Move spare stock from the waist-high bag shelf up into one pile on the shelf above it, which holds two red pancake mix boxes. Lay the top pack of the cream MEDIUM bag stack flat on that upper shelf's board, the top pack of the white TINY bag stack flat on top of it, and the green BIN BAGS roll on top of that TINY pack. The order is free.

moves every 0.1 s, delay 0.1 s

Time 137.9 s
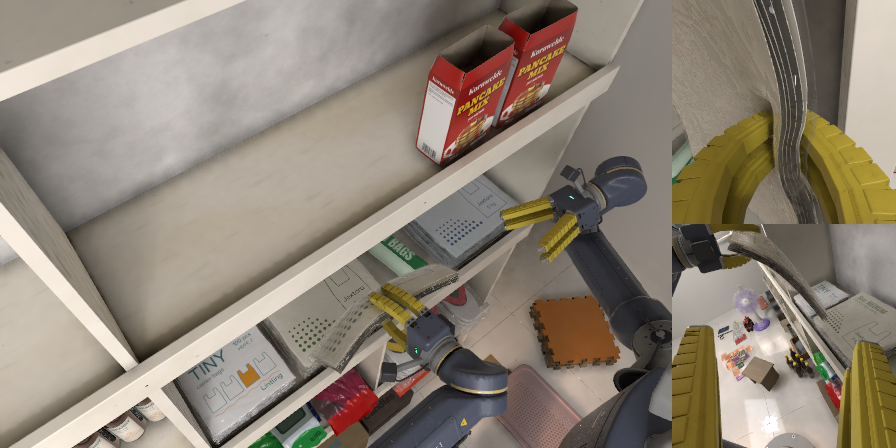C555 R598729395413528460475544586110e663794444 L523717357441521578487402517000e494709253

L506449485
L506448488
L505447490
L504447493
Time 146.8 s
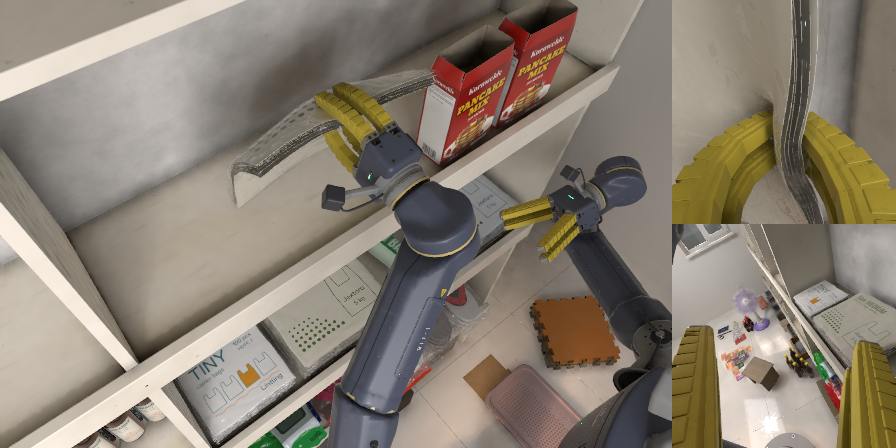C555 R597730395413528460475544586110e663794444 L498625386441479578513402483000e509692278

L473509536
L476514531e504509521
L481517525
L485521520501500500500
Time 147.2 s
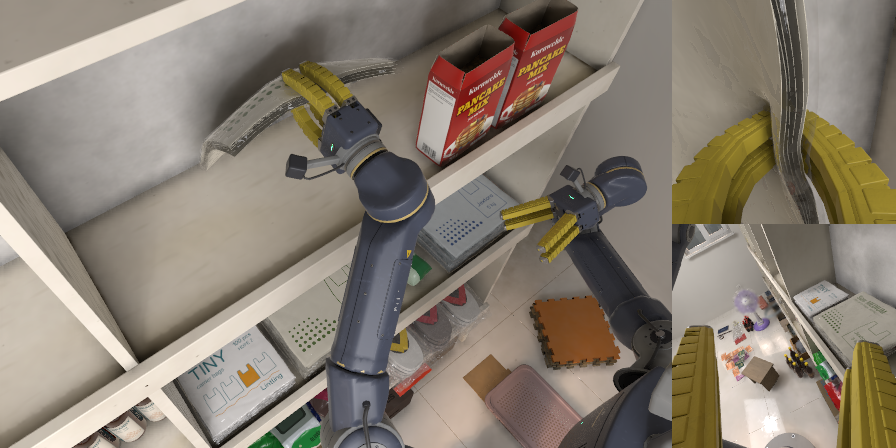C555 R598729395413528460475544586110e663794444 L486630402441478577513402483000e511696289

L488525516
L496525505498500498500
L504524494495500496500
L512522485493500494500
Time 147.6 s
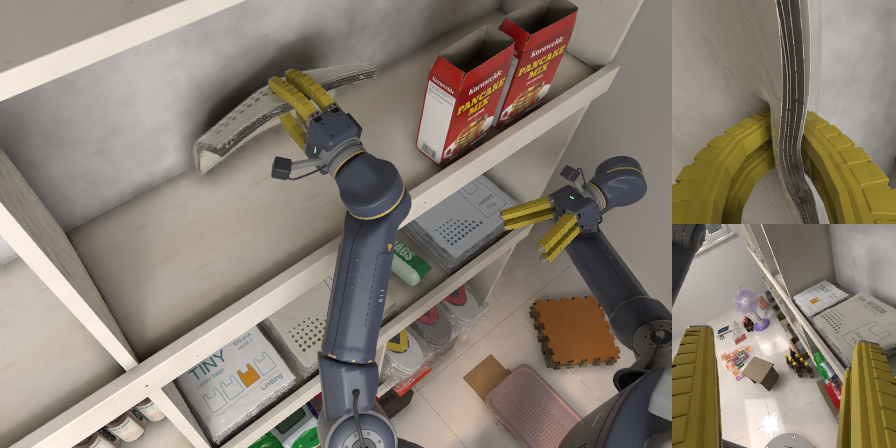C555 R597729395413528460475544586110e663794444 L481640408440480578512402484000e509702292

L515522481491500493500
L515524480490500493500
L515525481490500492500e497492482
L513526483489500491500
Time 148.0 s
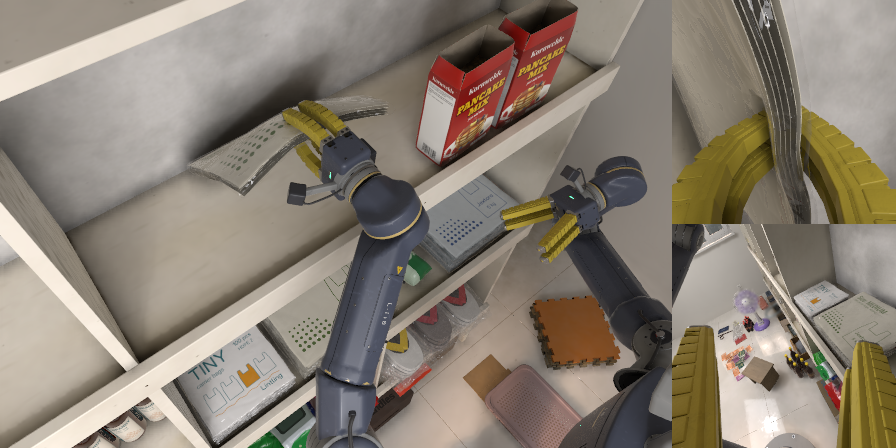C555 R598729395413528460475544586110e663794444 L487651400439495579503400496000e505703285

L512525485488500491500
L511526486488500491500
L510526488488500491500
L509525489488500491500
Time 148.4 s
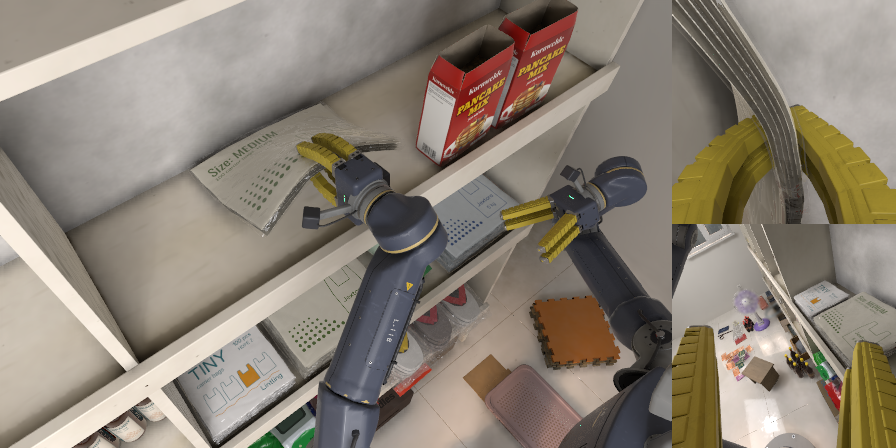C555 R598729395413528460475544586110e663794444 L492662394440515578491401512000e504700279

L507524490488500491500
L507523491488500491500
L506521493488500491500
L505521494488500490500
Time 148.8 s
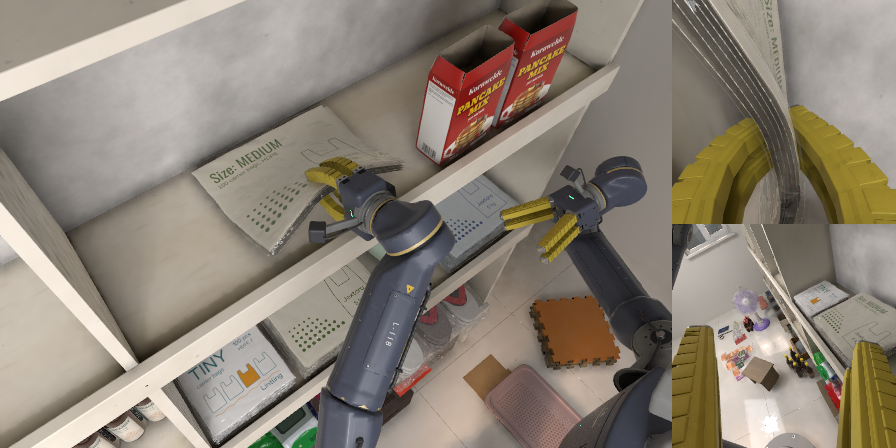C555 R598729395413528460475544586110e663794444 L496673389443536574478407529000e505698276

L505520494489500491500
L503512496493500495500
hold
L500500500499499499500
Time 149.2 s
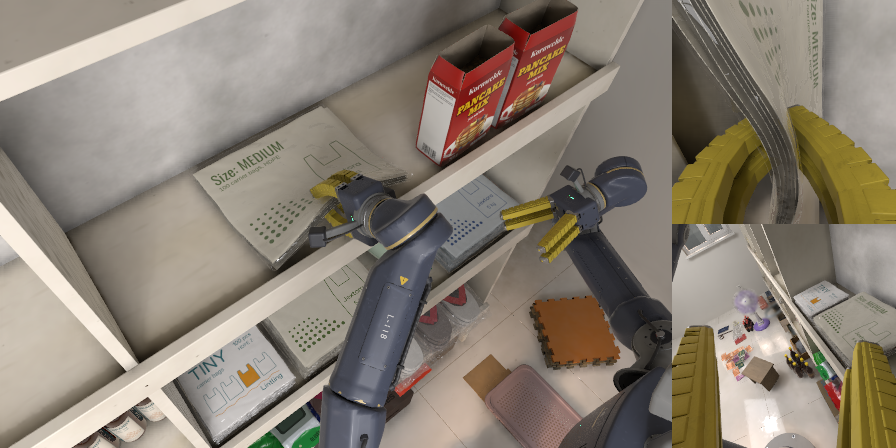C555 R598729395413528460475544586110e663794444 L498681387448552568469415541000e506695277

hold
hold
hold
hold
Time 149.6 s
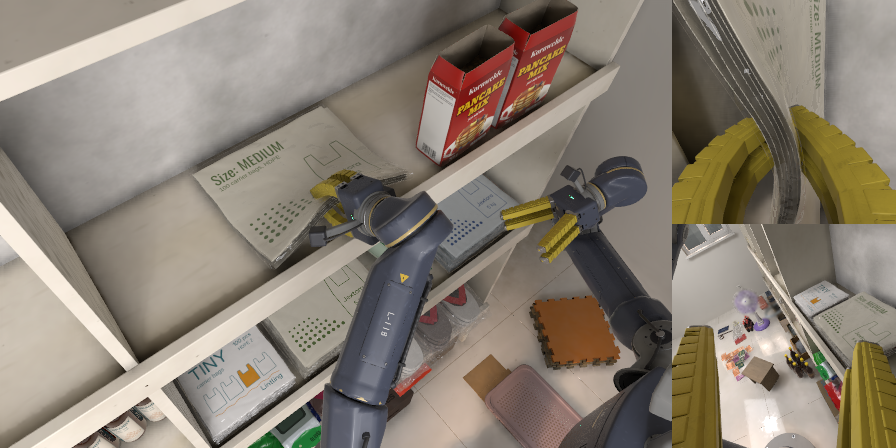C555 R598729395413528460475544586110e663794444 L498681387448553567468415542000e507695277

L500499500498500499540
L499498501497500498540
L499496501497500497540
L500496501497500497540
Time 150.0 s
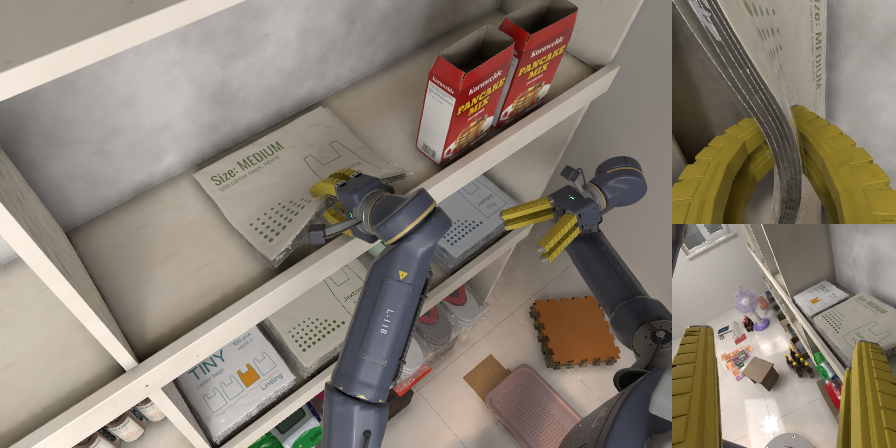C555 R598729395413528460475544586110e663794444 L497680387449555566467416543000e508694278

L500496500497500498540
L500496501497500498540
L499496500497500498540
L499496500498500498500
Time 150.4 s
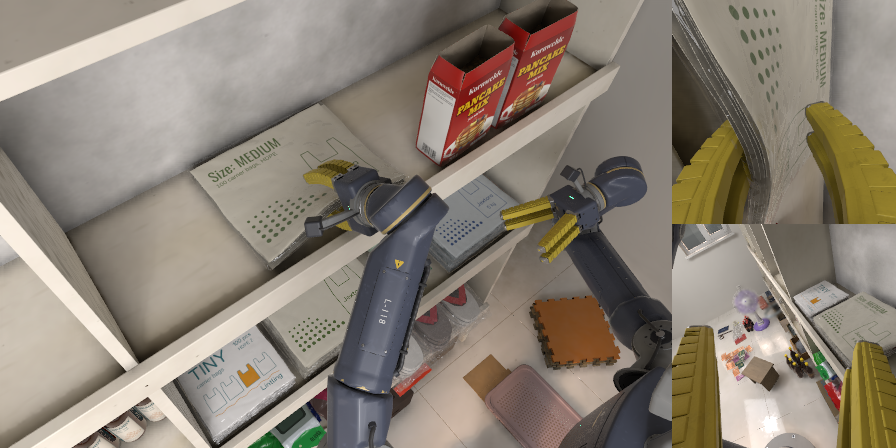C555 R598729395413528460475544586110e663794444 L497679387451560564464420547049e510692280

L500498501
hold
L500500500
hold
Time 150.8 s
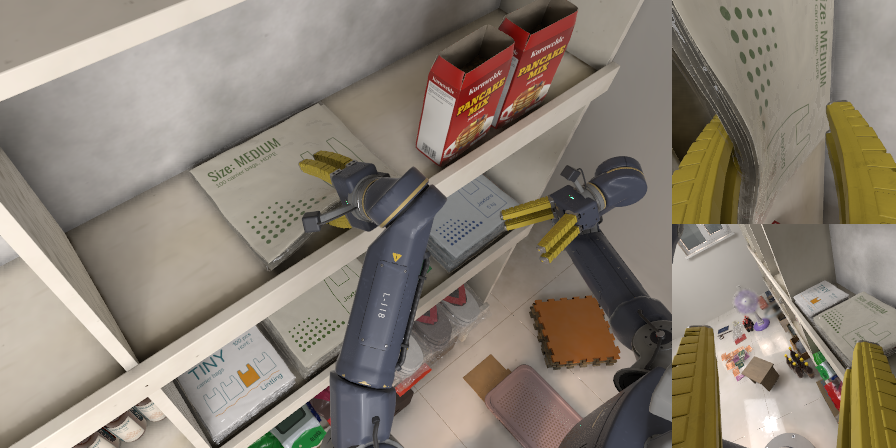C555 R598729395413528460475544586110e663794444 L497678388452561563462421549076e511691281

hold
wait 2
L507496491498500498500
L514492481496500497500
L520490474496500497500
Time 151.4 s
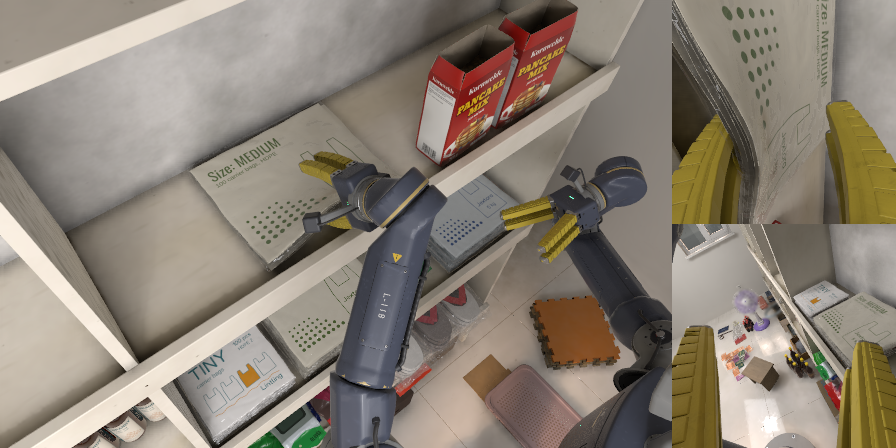C555 R597729395413528460475544586110e663794444 L498678386453563562461422549076e512690280

L521491472497500498500
L523492467
L525494463500500500500
L524499462
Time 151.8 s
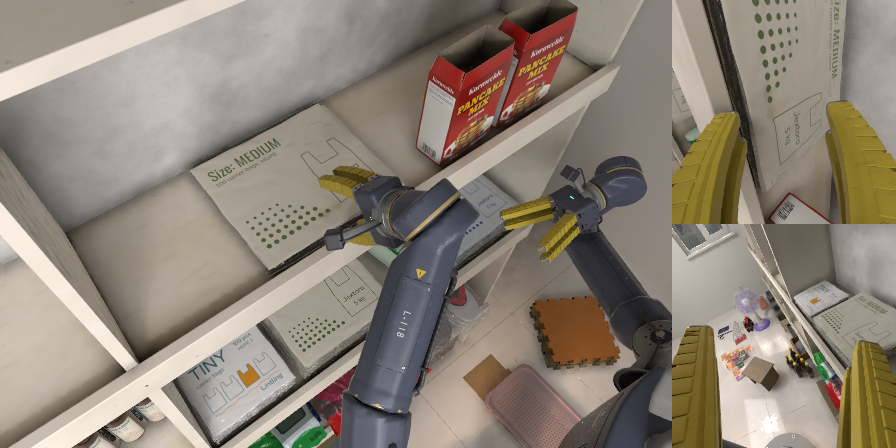C555 R598729395413528460475544586110e663794444 L507673374454566560460425552076e513684271

L520506463
L515516464
L510525464499501499504
L504534466
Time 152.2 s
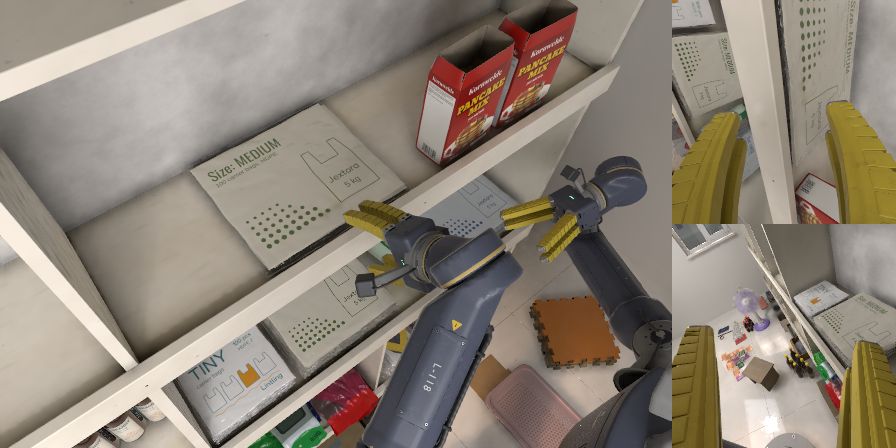C555 R598729395413528460475544586110e663794444 L516676357453565560460424551076e512682255

L499540469498500498507
L495543474497500497500
L490545478496501497505
L486547483496500497500
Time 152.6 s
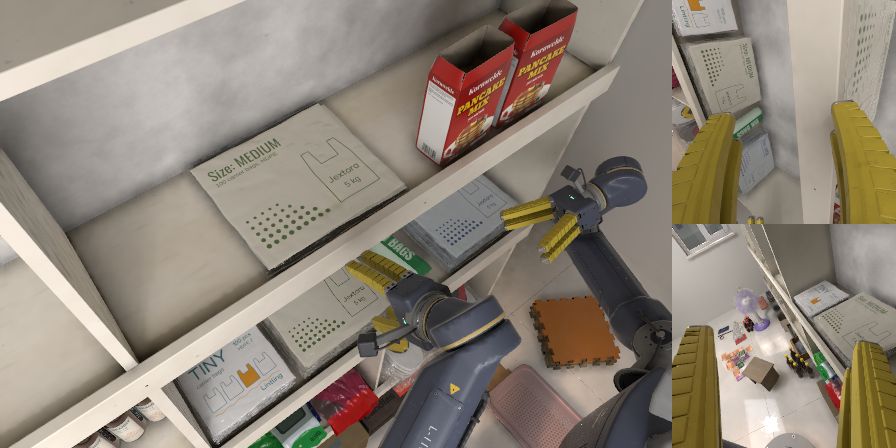C555 R598729395413528460475544586110e663794444 L516692344455566560460425552083e505690240

L482547488496500497505
L480547492496500497500
L478548493496500497505
L478548493496500497500
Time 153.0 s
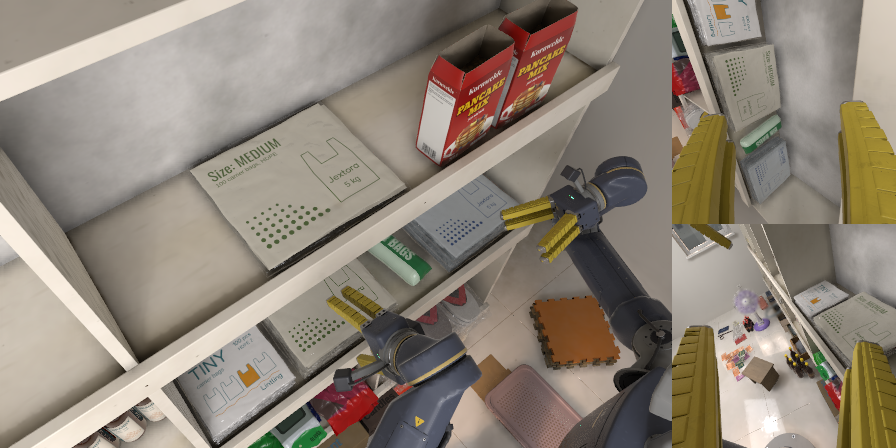C555 R598729395413528460475544586110e663794444 L509712338457571556457429556094e498702233

L478548494496500497504e486536492
L477547494496500497500
L477548495496500497503
L477548496497500497500
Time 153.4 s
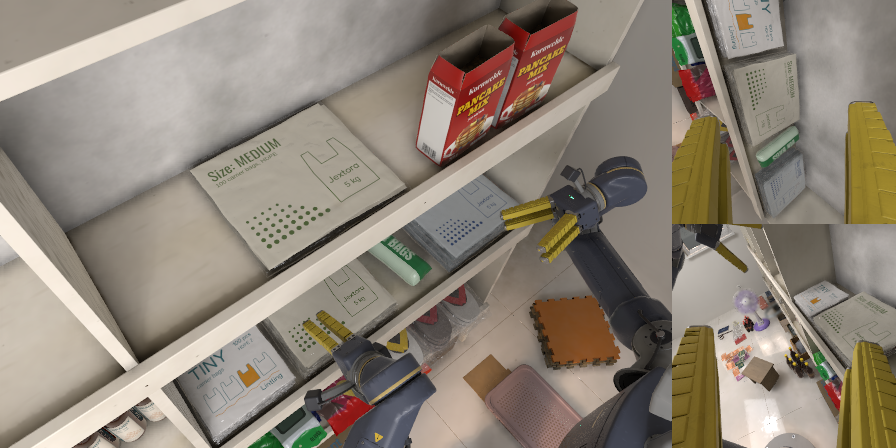C555 R598729395413528460475544586110e663794444 L499733335461576552454435560104e492717229

L477548497497500497500
L477547498496500498500
L476547498496500498503
L476547499497500498500
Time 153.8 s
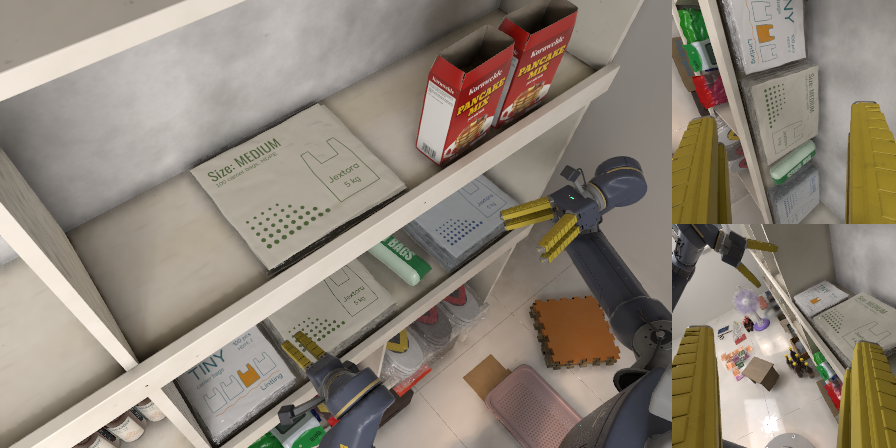C555 R598729395413528460475544586110e663794444 L489754334464580548452440564107e489731226

L475547500497500498500
L476546501497500497500
L475546502497500497500
L475546502497499498500
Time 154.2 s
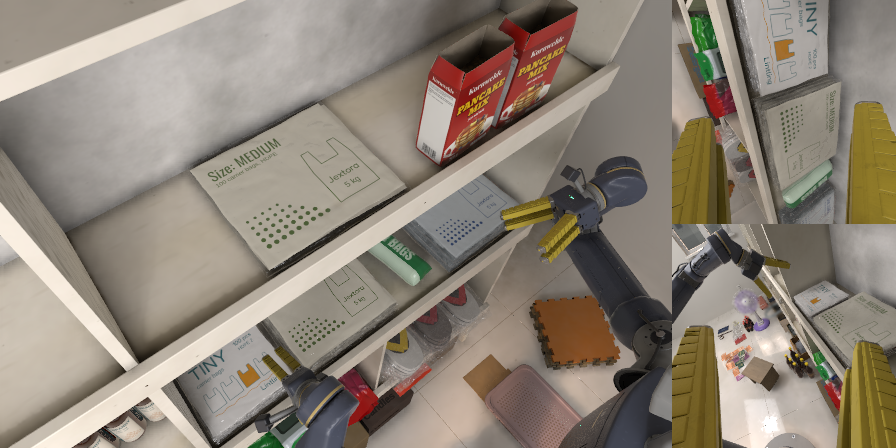C555 R598729395413528460475544586110e663794444 L478775334467584544450445567110e487745225

L475547502497499498500
L475547503497500498500
L475545502497500498500
L477544503498500498500
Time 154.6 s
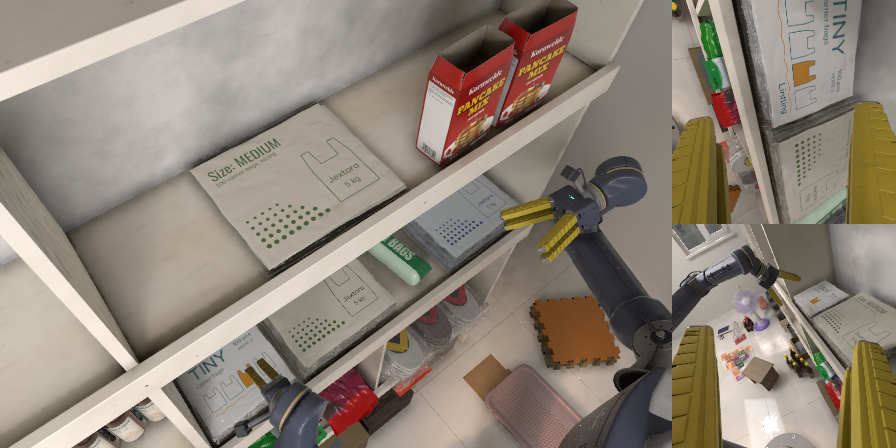C555 R598729395413528460475544586110e663794444 L467795335471587539447451569110e486756227

L480542504498500499500
L484539505498500499500
L488535505498500499500
L492532506498500499500
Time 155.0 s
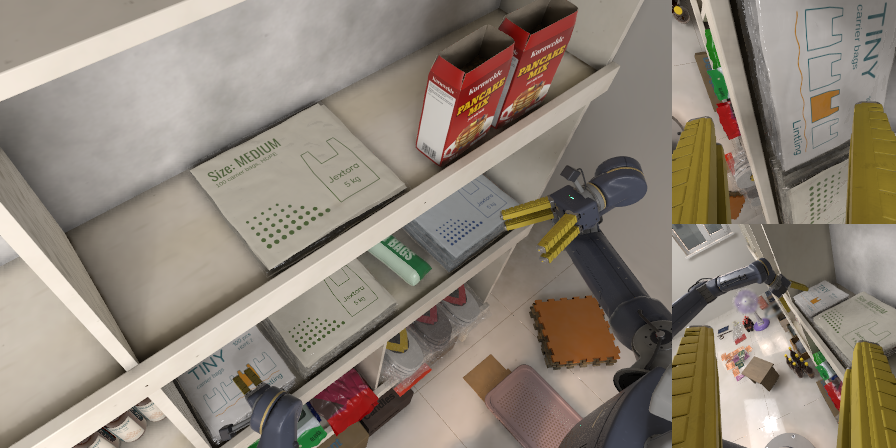C555 R598729395413528460475544586110e663794444 L458814337473590536446456571110e486766231

L495527507499500499500
L497516504
L499506501
hold
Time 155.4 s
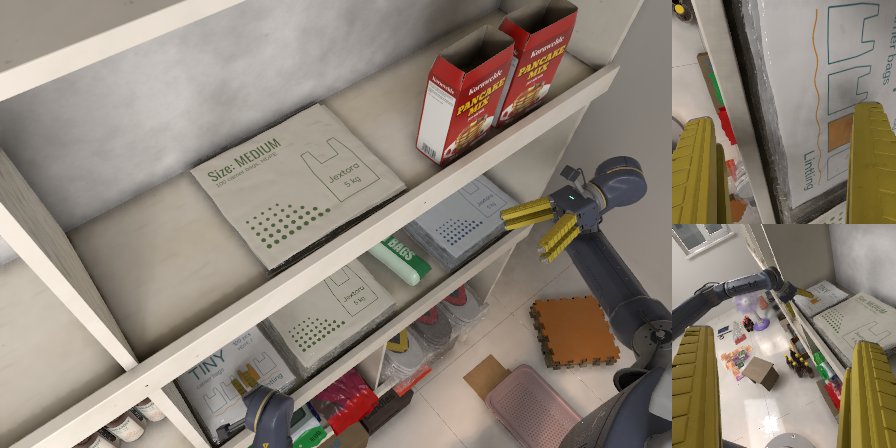C555 R598729395413528460475544586110e663794444 L455825339475591534445458572110e486771235

hold
hold
L500501501
L499504502
L499506502499500500500
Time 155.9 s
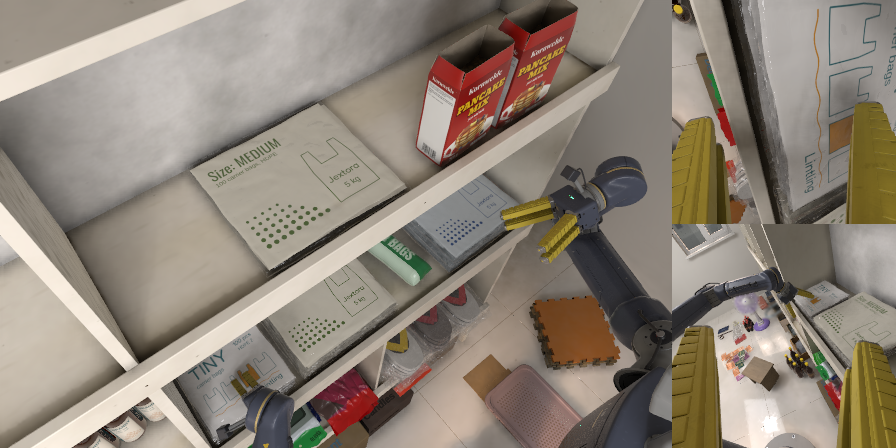C555 R598729395413528460475544586110e663794444 L455826340475591534445458572110e486771235

L498505502
L499505501
L500506500
L500506500
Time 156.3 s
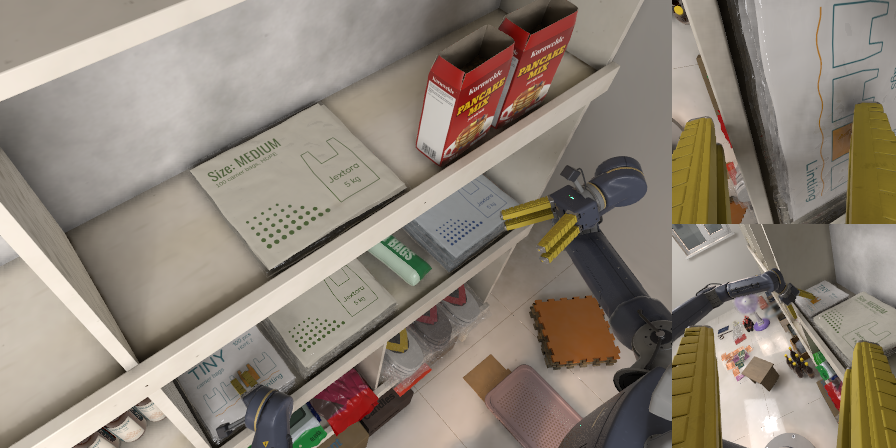C555 R598729395413528460475544586110e663794444 L455828340475591533445458573110e486773236

L500506500
L500506500
L500506500
L500505500
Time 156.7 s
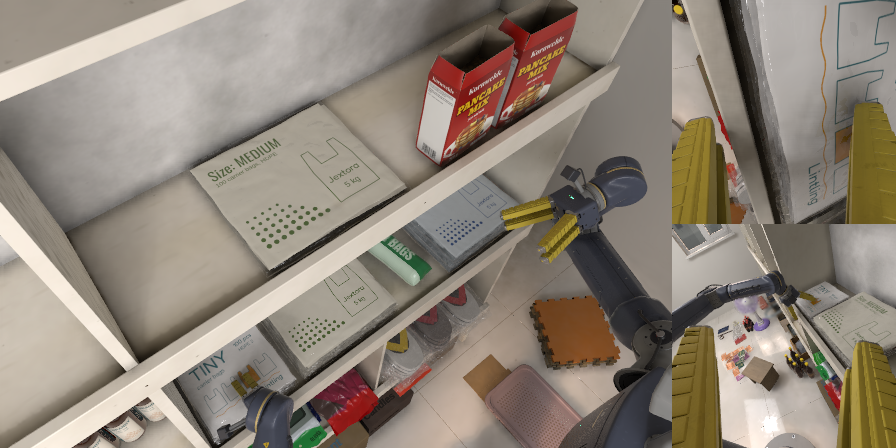C555 R598729395413528460475544586110e663794444 L455831340475591533445458573110e487774236

L500506500
L500508500
L500509500
L500500500500500500500
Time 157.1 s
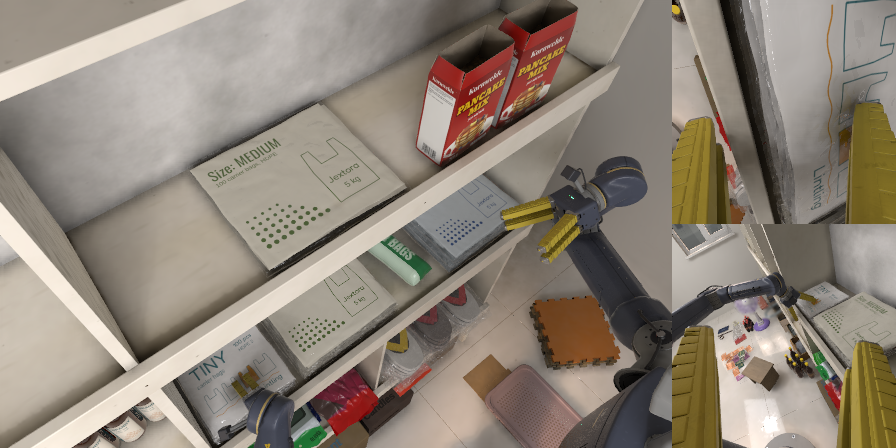C555 R598729395413528460475544586110e663794444 L455833340474590534446457572110e487775236

hold
L500500499499500499500
L500502500
hold
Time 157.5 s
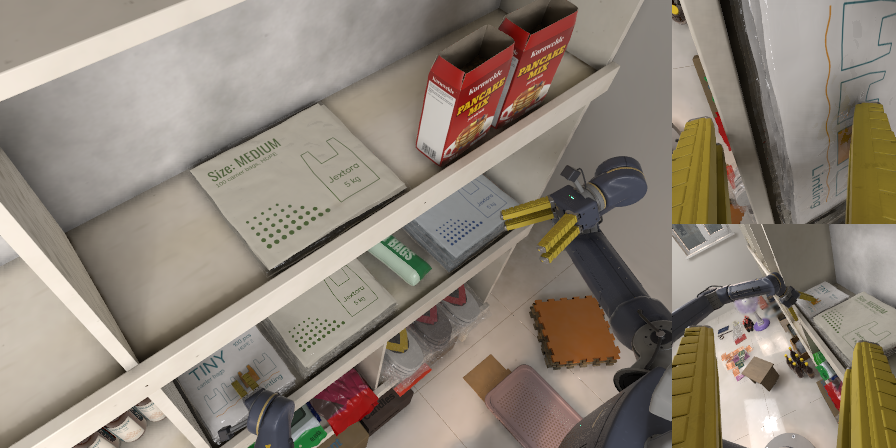C555 R598729395413528460475544586110e663794444 L455832340474590535446457572110e487775235

hold
L504507495502500502500
L508512489507500505500
L511514484511500508500
L513512482513500510500
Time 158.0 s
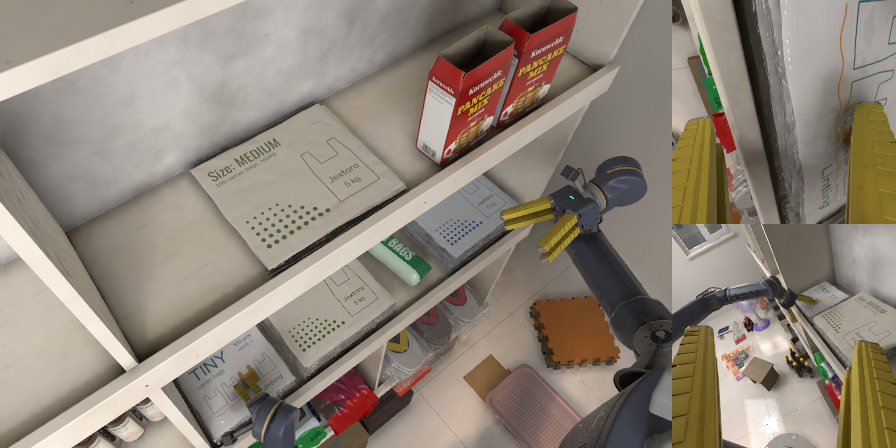C555 R598729395413528460475544586110e663794444 L456834338470587539447451569110e488778230

L516511481514500511500
L516511481515500511500
L514513482515500511500
L511511486515500511480
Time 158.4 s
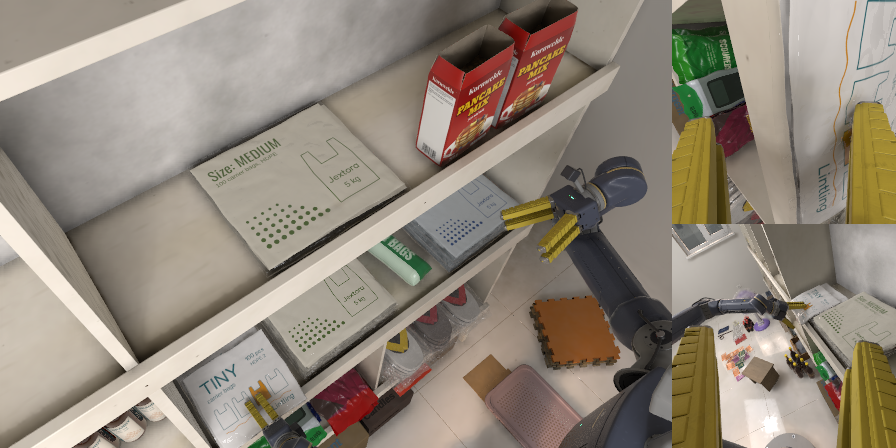C555 R598729395413528460475544586110e663794444 L462838331457571555457430557110e494786212

L506498493515500511500
L501484500515500511460
L497477505515500512500
L496477507515500512460
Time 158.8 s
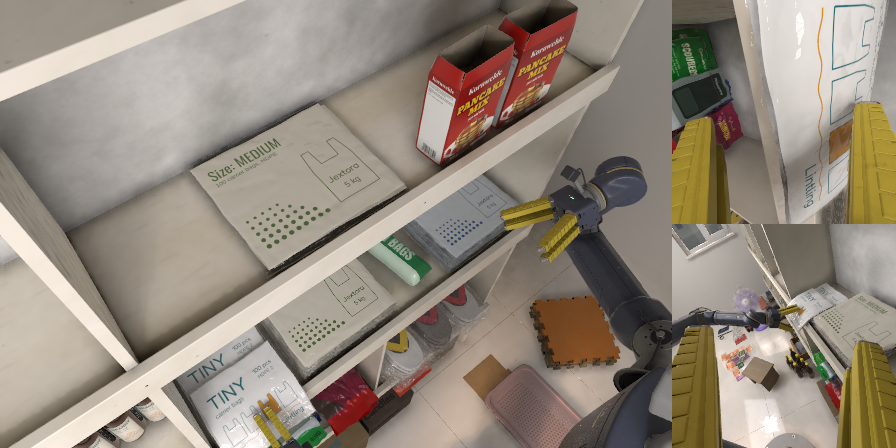C555 R598729395413528460475544586110e663794444 L465837327447550569469414540110e502795201

L495481507514500511460
L495486506513500510465
L497492503509500507500
L499497501
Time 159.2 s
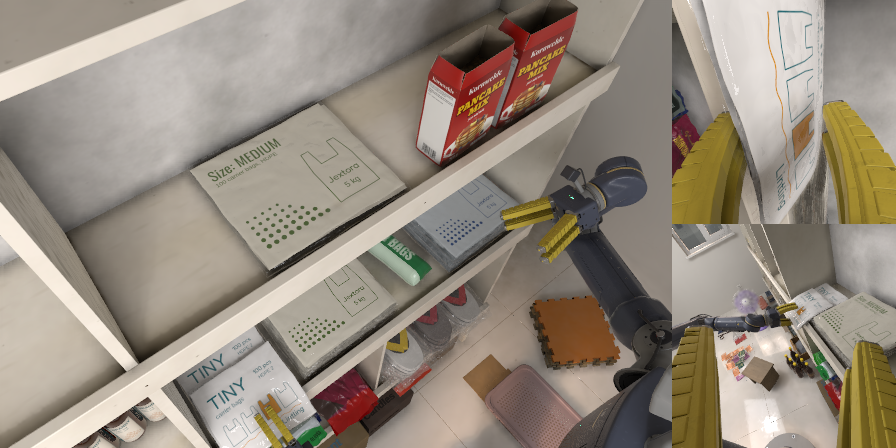C555 R598729395413528460475544586110e663794444 L463829330442527577484404521064e507803200

hold
hold
hold
L500500500500500500460
L500500500500500500460
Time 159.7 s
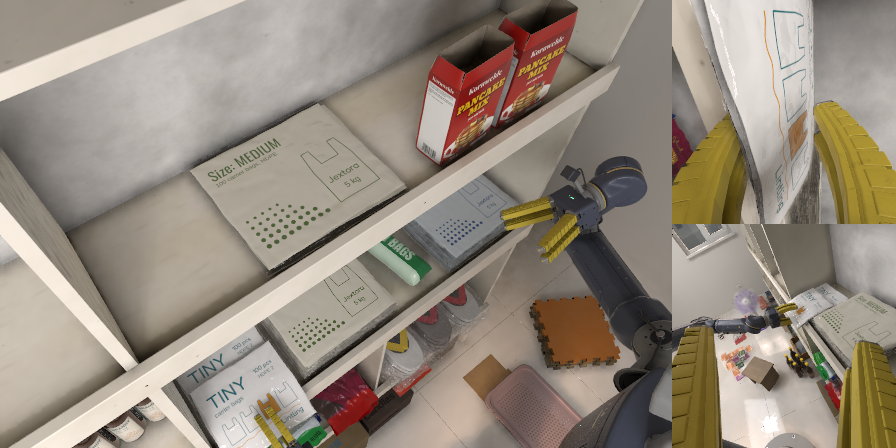C555 R598729395413528460475544586110e663794444 L462828330441523577486403518056e509806199

L500500500500500500460
hold
hold
L500500500500500500460
L500500500500500500460
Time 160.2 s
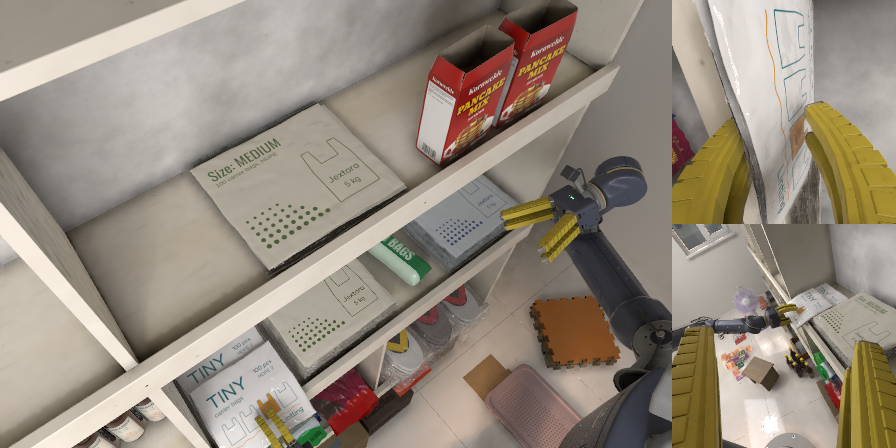C555 R598729395413528460475544586110e663794444 L462828330441523577486403518033e509806199

hold
hold
hold
L500497500
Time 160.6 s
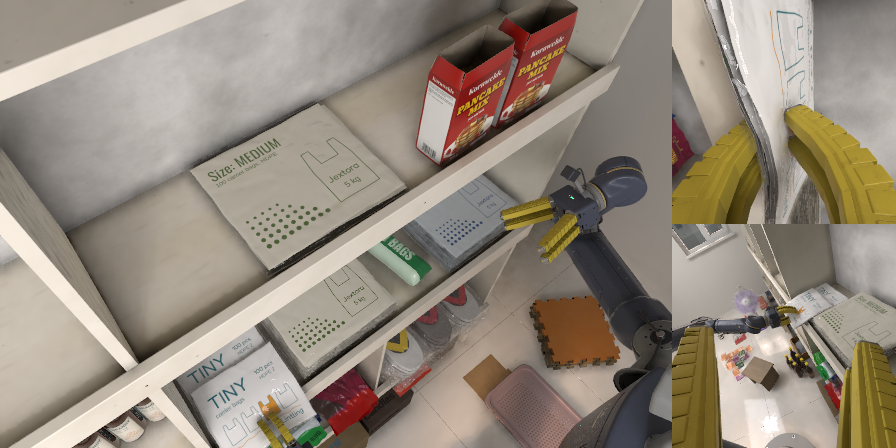C555 R598729395413528460475544586110e663794444 L462828330441523577486403518002e509806199

L501483499501500501500
L501468498
L502460498502500501500
L502457498502501502500
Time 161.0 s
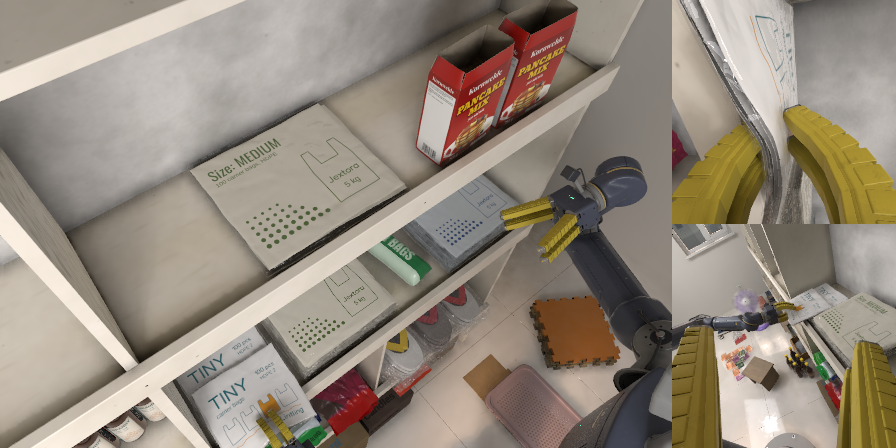C555 R598729395413528460475544586110e663794444 L463819330440521578487402517000e507802198

L502454497502501502500e491475494
L503452496e491472494
L505450496501500501500e491472495
L507448496
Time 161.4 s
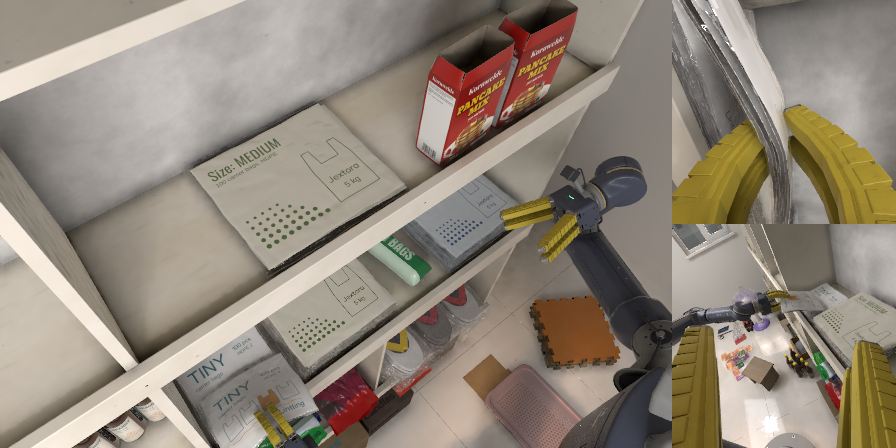C555 R598729395413528460475544586110e663794444 L464799328441518578489402515000e504792196

L510450499
L514451503500500500500
L520454509
L524455514
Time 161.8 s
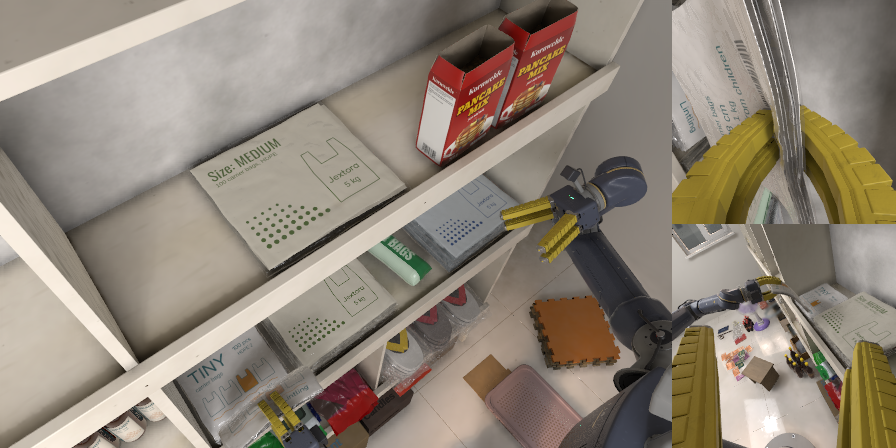C555 R598729395413528460475544586110e663794444 L469778328440518578489402514001e500782196

L526456516499500499500
L528457516
L528458517
L528458517500500500500
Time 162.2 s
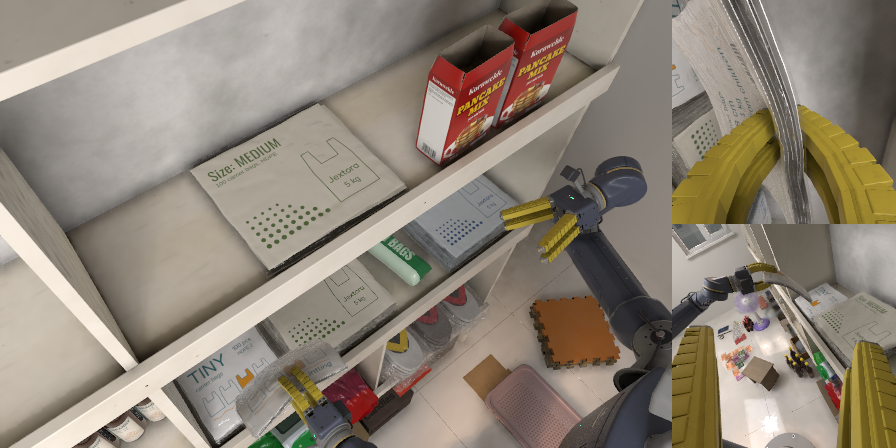C555 R598729395413528460475544586110e663794444 L481759335441520578488402515000e493775208

L529457517e484470541
L529457516499500500500e486465542
L529458515e489463542
L530458515
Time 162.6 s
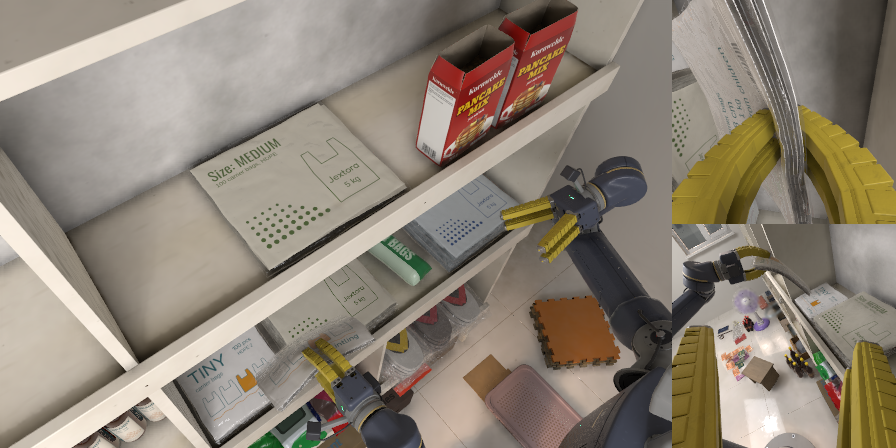C555 R598729395413528460475544586110e663794444 L494741342441520578488402516000e487764226

L531458514500500499500
L531458513
L532459512
L532459511
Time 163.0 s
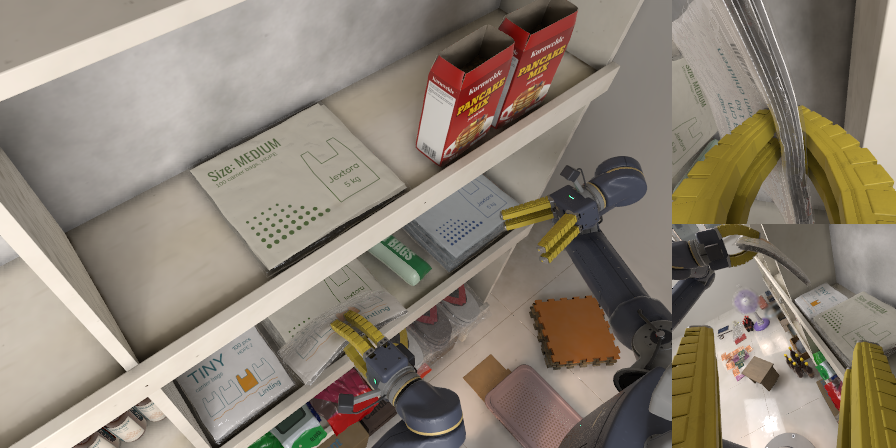C555 R598729395413528460475544586110e663794444 L507723348441521578487402516000e485745243

L530458510
R499503502500501499500 L528456508
R490517509502505496500 L524455505
R481532518504510492500 L521454503
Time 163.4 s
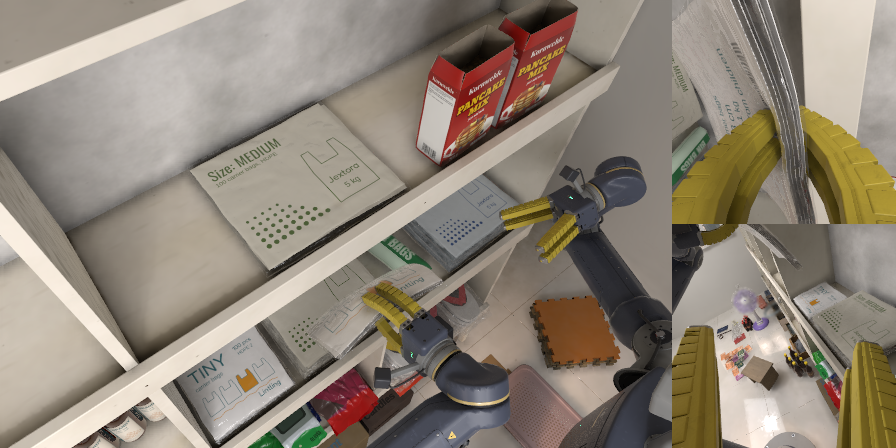C555 R597731396413529461477544587110e664794444 L520704351441521578487402517000e490721254

R477540522504512489500 L516452502e516464508
R477541523504513489497 L512450500e515469506
R477541523505513489500 L508449497e515471502
R478540523505513489496 L506448495e515473500
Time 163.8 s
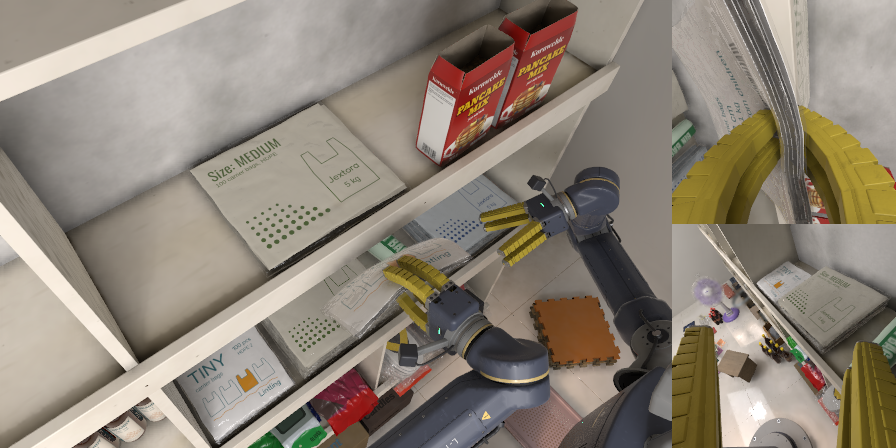C555 R587748405413545479499541591110e673796443 L526683352441522578486402517000e497704257

R477540523505514489500 L503447496501500501500e514476502
R477541524505514489500 L501447499502500502500e514479505
R478540523505513489500 L498448502503500503500e513483510
R478541523505513489497 L495448506504500503500e511487515
